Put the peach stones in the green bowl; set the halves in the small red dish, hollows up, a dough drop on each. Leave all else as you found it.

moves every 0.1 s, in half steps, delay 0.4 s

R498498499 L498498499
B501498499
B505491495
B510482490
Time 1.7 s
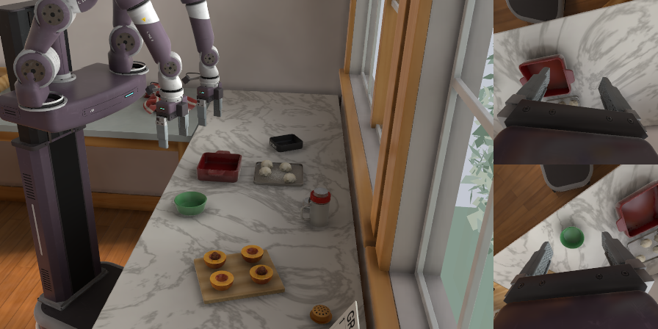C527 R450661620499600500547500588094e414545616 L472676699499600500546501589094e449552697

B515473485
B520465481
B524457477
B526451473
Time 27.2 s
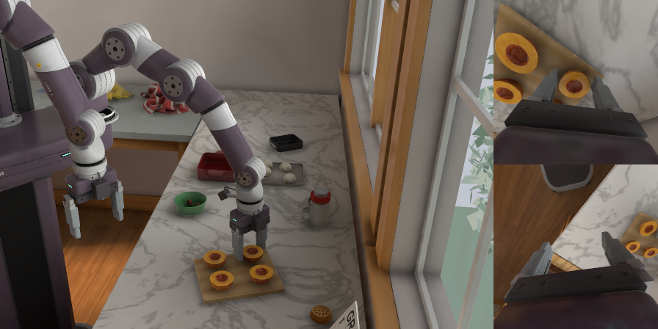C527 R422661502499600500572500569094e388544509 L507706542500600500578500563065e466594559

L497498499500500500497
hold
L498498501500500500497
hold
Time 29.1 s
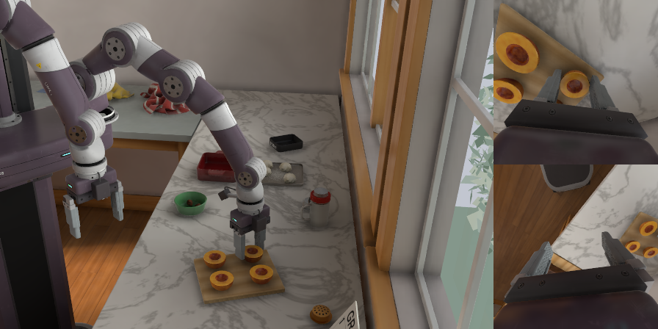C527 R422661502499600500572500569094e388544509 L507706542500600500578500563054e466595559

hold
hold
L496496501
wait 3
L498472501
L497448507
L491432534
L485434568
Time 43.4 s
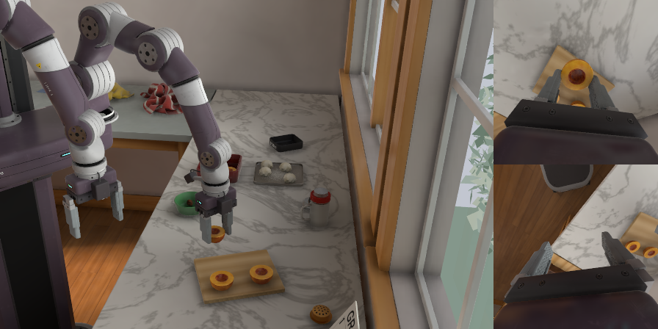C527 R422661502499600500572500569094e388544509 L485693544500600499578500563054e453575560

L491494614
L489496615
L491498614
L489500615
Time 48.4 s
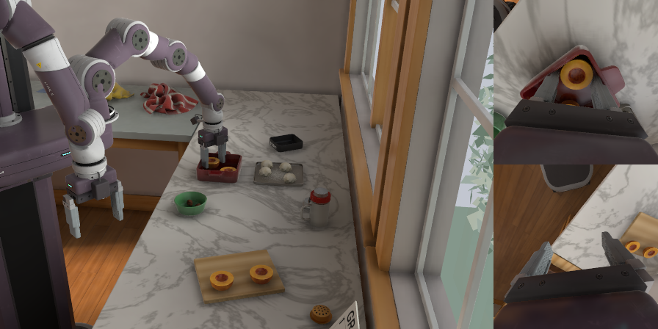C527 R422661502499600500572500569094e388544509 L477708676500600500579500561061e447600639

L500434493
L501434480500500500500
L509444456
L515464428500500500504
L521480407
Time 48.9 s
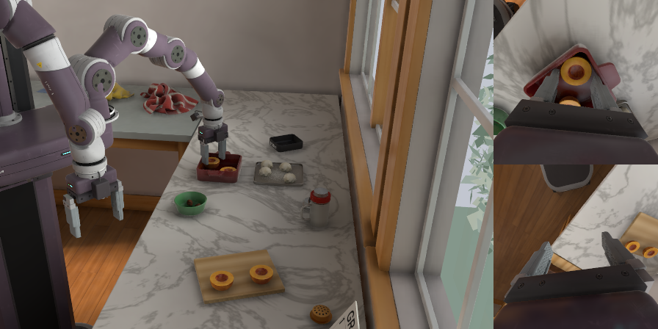C527 R422661502499600500572501569094e388544509 L477703676500600500579500561061e446596638

L525488395
L526492390
L526492390
L524492391
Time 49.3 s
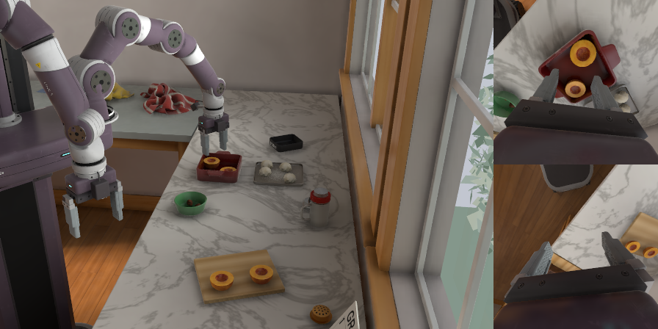C527 R422661502499600500572501569094e388544509 L479693668500600501579499561065e446584632

L524494391
L524494391
L526494390
L523494389
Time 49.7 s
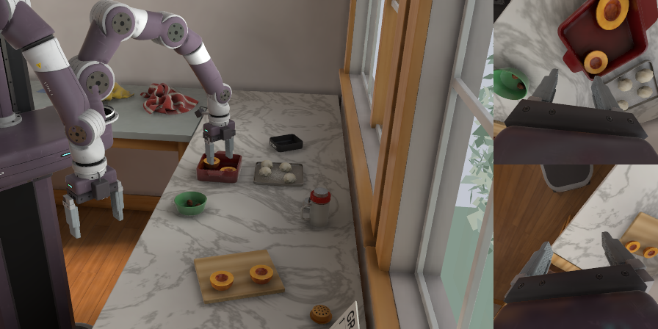C527 R422661502499600500572501569094e388544509 L484691646500600501579499561065e450577620

L524496391497500499500
L524496391
L526498390
L524498391
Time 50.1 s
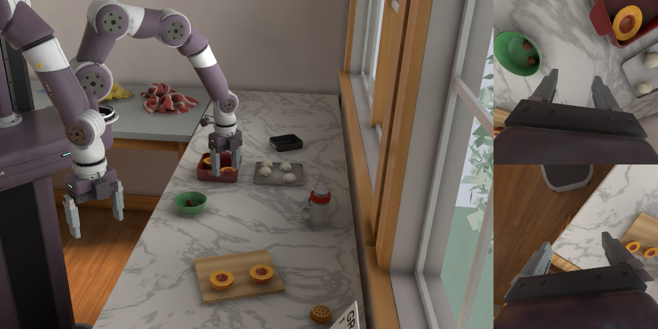C527 R422661502499600500572501569094e388544509 L489689623500600501579499562065e454573607

L523500389
Re502500499 L525500388e507514438
L526500390497500499500
L524502391
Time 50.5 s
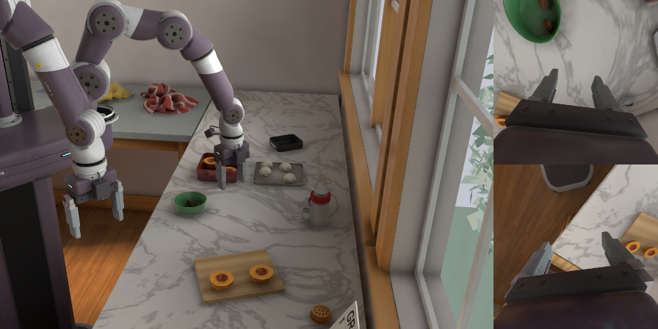C527 R422661502499600500572501569094e388544509 L495689600500600501579499562065e457573593

L524504391
L523504389
L524504391
L524504391
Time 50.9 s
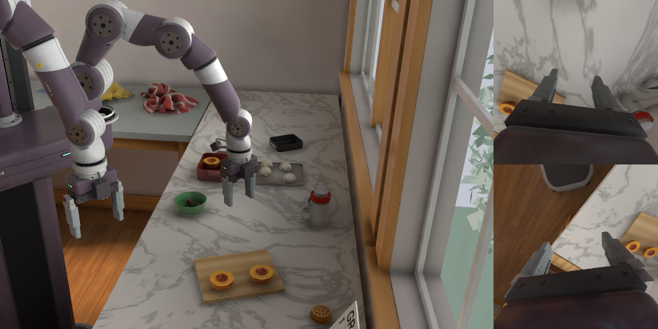C527 R422661502499600500572500569094e388544509 L500689578500600501579499562065e460575580

L523504389
L522504392
L522508392
L523518396
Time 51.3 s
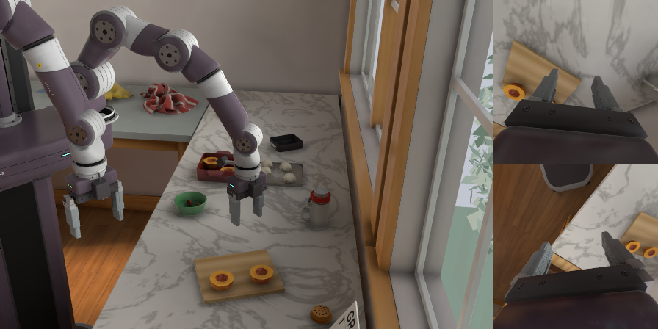C527 R422661502499600500572501569094e388544509 L506691555499600501579500562065e462580567

L519528409
L513538439
L506542470
L500532488e506530494
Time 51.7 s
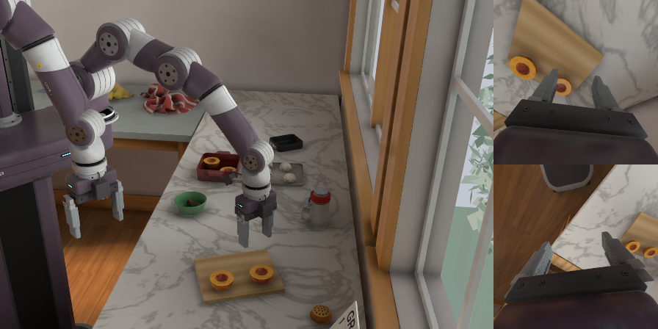C527 R422661502499600500572500569094e388544509 L511692532499600501579500562065e464588554

L498518497e505512497
hold
L498500501499500498500
hold
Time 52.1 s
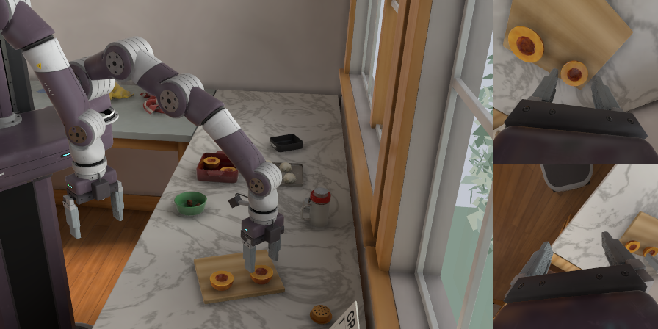C527 R422661502499600500572500569094e388544509 L514700519499600501579500562065e466601547

hold
hold
hold
hold
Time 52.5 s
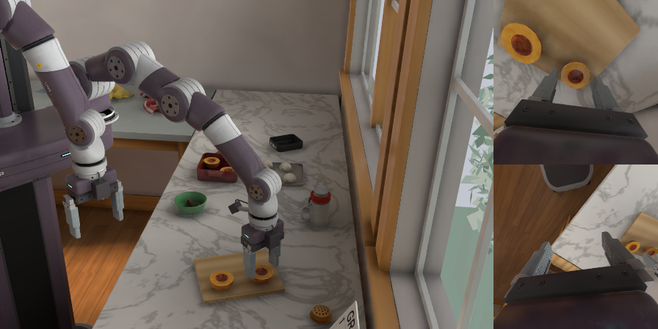C527 R422661502499600500572500569094e388544509 L514702518500600501579500562065e467602546

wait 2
L497500502
L497504502
L497506499
L497506499
L497506499
L498506501
L498506501
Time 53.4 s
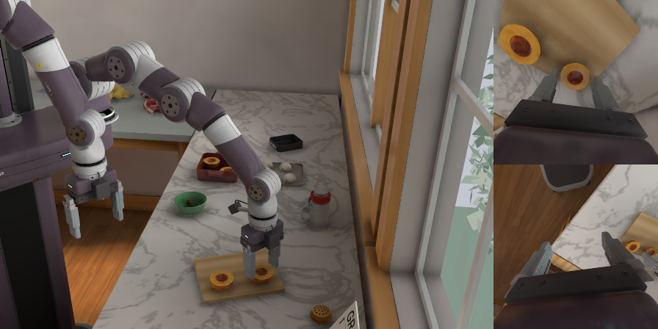C527 R422661502499600500572500569094e388544509 L514703519500600500579500562065e467602546

L498508501
L497506499
hold
hold
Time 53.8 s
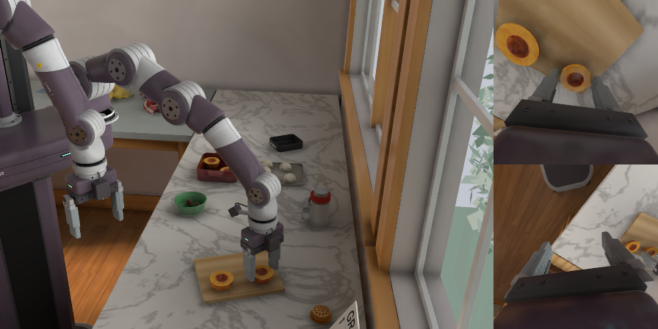C527 R422661502499600500572500569094e388544509 L514705519500600500579500562065e467604546

hold
L497498502500500500497
L498498501500500500496
hold
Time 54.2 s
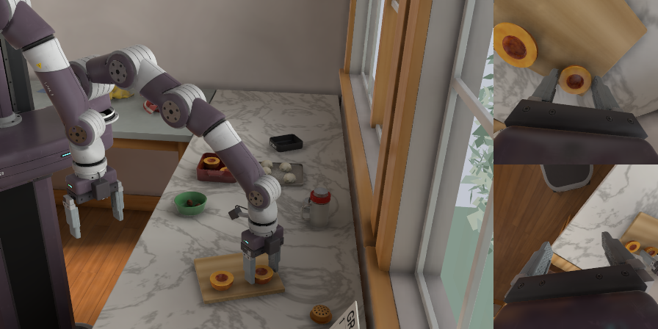C527 R422661502499600500572500569094e388544509 L514707519500600500579500562065e467606546

L497496499500500500497
hold
L497496499500500500497
hold
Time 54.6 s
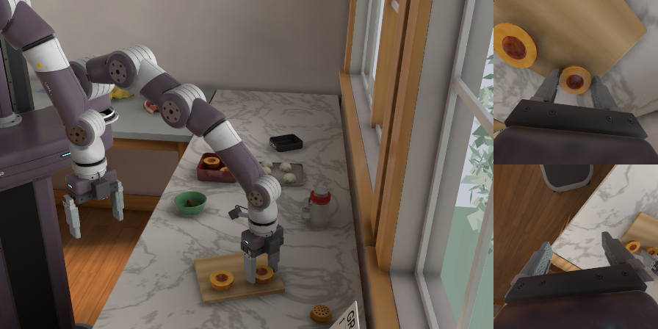C527 R422661502499600500572500569094e388544509 L514707519500600500579500562061e467606546

hold
hold
hold
hold
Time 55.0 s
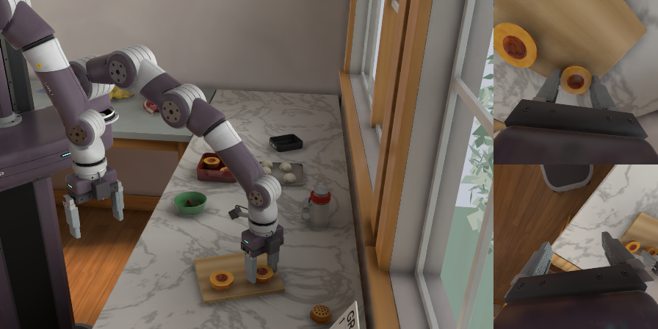C527 R422661502499600500572500569094e388544509 L514706519500600501579500562056e467606546

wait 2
L497474502
L496448508
L493432533
L487432564
L482452589
L478474605500500500500
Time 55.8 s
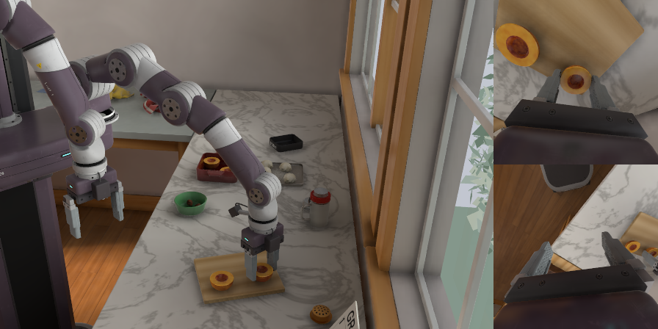C527 R422661502499600500572501569094e388544509 L514703519500600500579500562056e467604546

L477488611
L480492611
L478494612
L478494612
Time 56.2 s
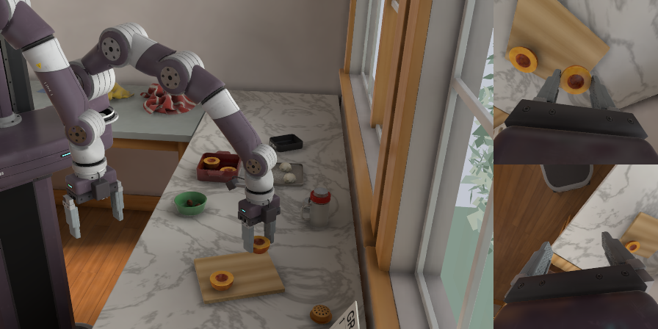C527 R422661502499600500572500569094e388544509 L512692533500600500579500562056e466588553

L478494612
L478494612
L478496612
L480498611
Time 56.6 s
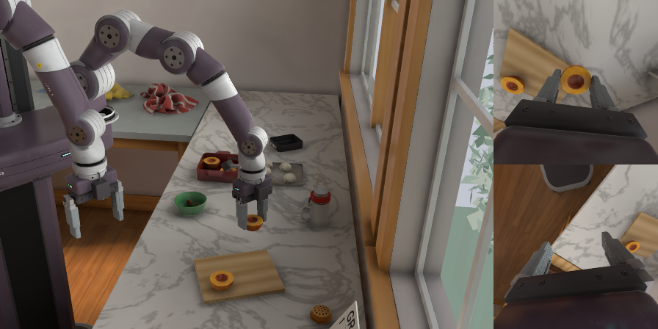C527 R422661502499600500572500569094e388544509 L508691556500600499579500561056e465580566

L478500615
L479500614
L478500612
L478500612
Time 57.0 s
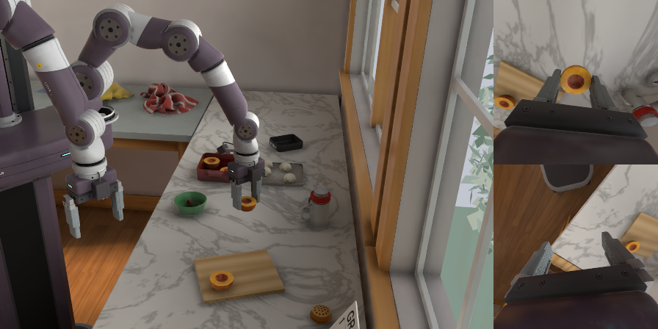C527 R422661502499600500572500569094e388544509 L504690580500600499579500562056e464575580

L477502614503500501500
Re502500503 L478502612e483516561
L478504612
L480504611
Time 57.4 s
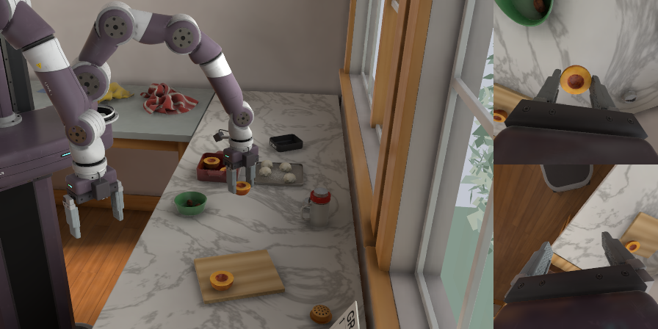C527 R422661502499600500572500569094e388544509 L500691603500600499579501562056e462575594

L478504612503498501500
L478504612
L478504612
L478506612
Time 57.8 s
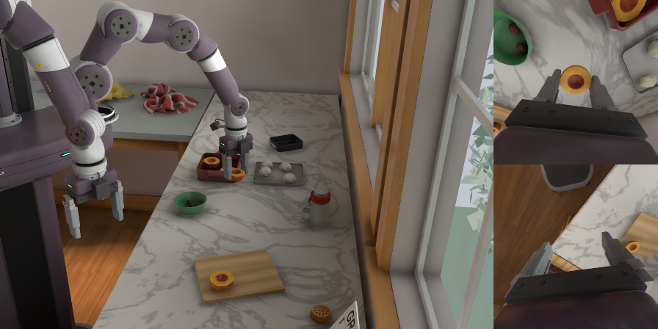C527 R422661502499600500572500569094e388544509 L496692626500600499579501561056e459577608

L479506610
L478506605
L482504586
L488502563
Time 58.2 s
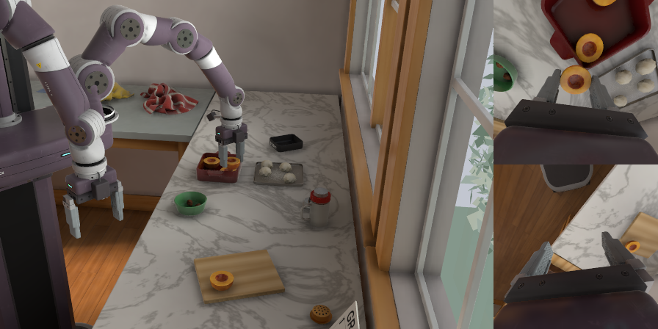C527 R422661502499600500572500569094e388544509 L493693650500600499578501562056e456582622

L493500536
L495500518
L497498507
L498498504
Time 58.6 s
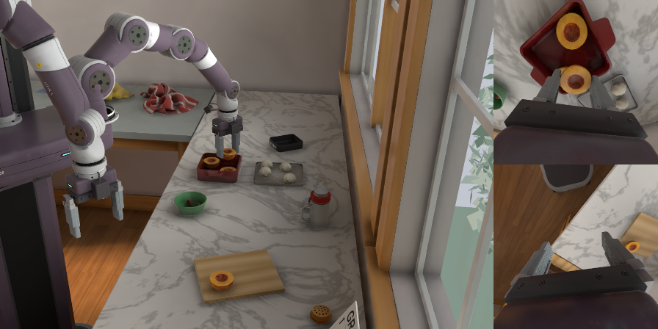C527 R422661502499600500572500569094e388544509 L489695670500600499578501562056e453589633

hold
hold
hold
hold
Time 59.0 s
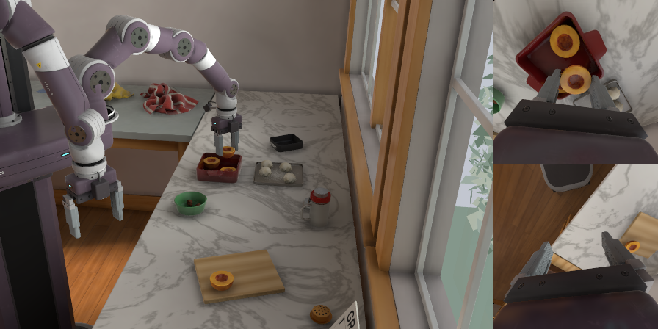C527 R422661502499600500572500569094e388544509 L489695673500600500578500562056e452591636

hold
L498498497
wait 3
L502512499
L502528499
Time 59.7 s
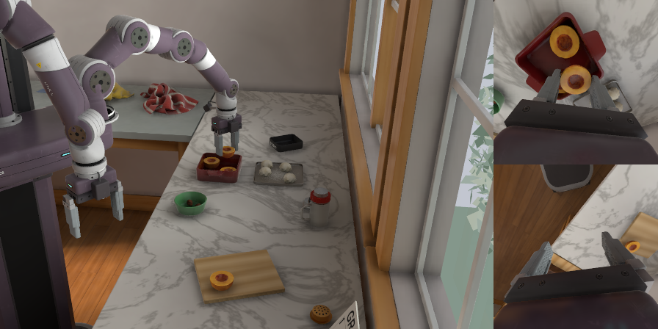C527 R422661502499600500572501569094e388544509 L489695673500600500578500562056e452592636

L501536497500502500500
L500534500
L502528503
L505522504
L504518502
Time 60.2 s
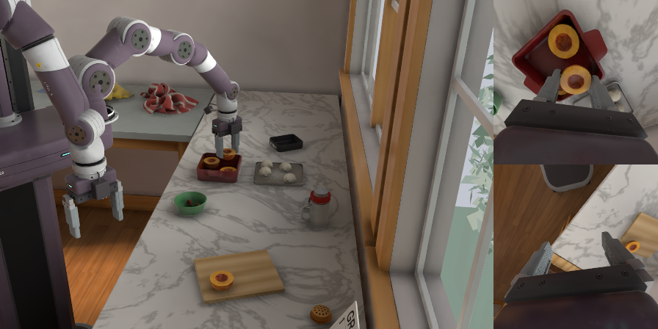C527 R422661502499600500572500569094e388544509 L489698673500600500578500562056e453594636

L500518500
L497512499
L500504500502500499505
L499500498
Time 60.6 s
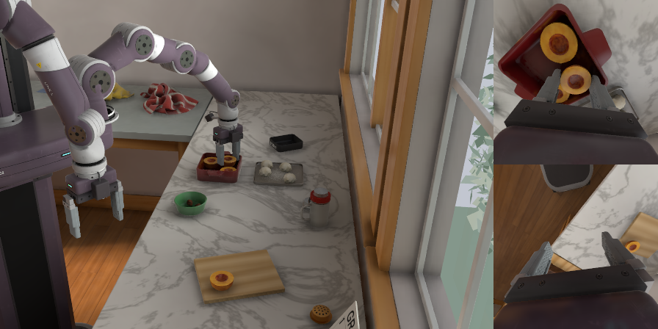C527 R422661502499600500572500569094e388544509 L490705674500600499579500561056e454601637

hold
hold
hold
hold
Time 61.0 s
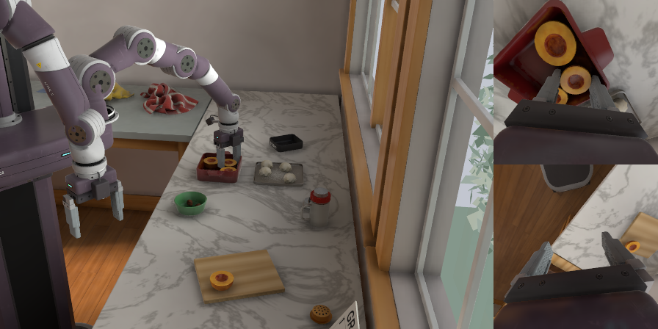C527 R422661502499600500572500569094e388544509 L490708674500600500579500561059e454604637

L499476498
L499450498
L497432492
L497430481
L498446453
L500464428498500501505
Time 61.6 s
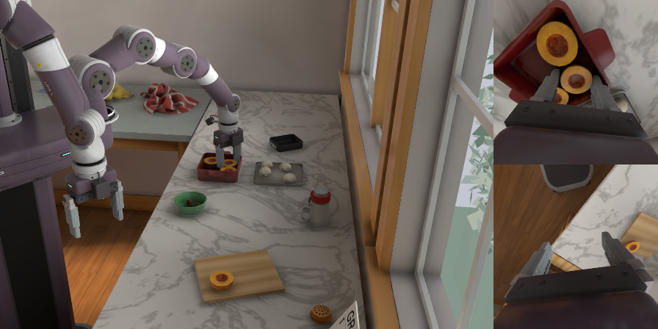C527 R422661502499600500572501569094e388544509 L490707674500600500579500561060e454602637

L499480407
L497488394
L499490388
L497492387
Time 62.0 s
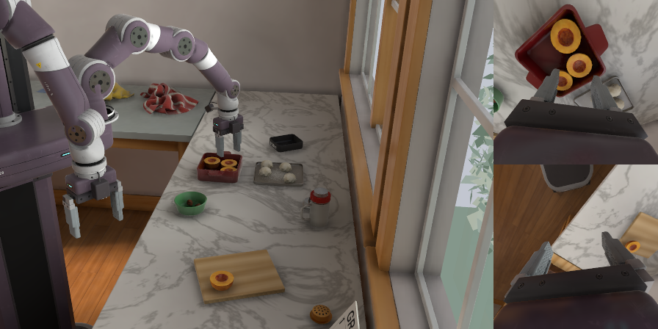C527 R422661502499600500572501569094e388544509 L490694669501600501579499561061e453589633

L499492388
L499492388e504476437
L497492387e502482437
L497494387
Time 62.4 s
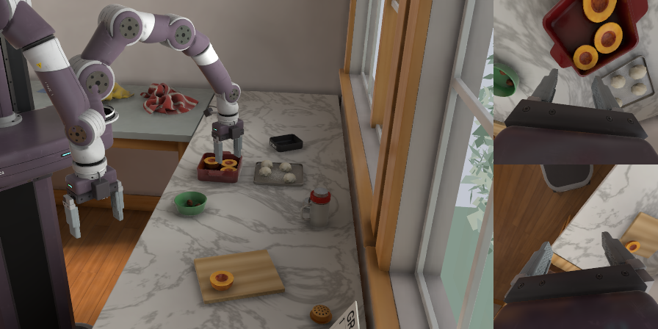C527 R422661502499600500572501569094e388544509 L490691648500600501579499561066e454579622

L500494387
L500496387
L499496388497500499500
L497498387
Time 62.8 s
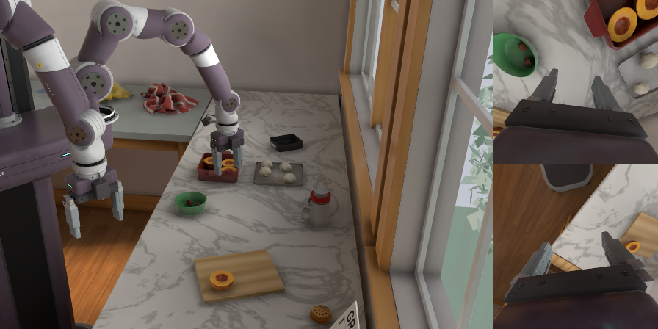C527 R422661502499600500572501569094e388544509 L490690625500600501579500561066e455573609

L497498387
L499500388
L497500387
L497500387
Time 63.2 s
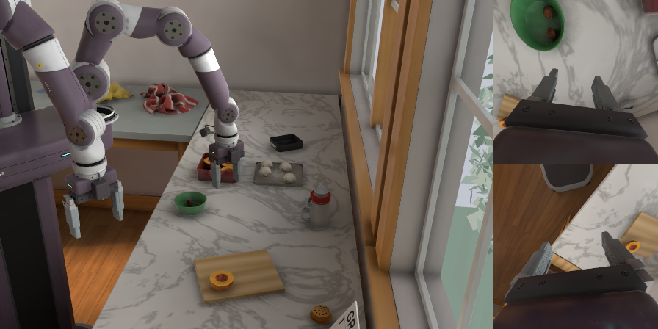C527 R422661502499600500572501569094e388544509 L490689602500600501579500561066e456570595

L497502387
L497502387
L497502387
L497504390
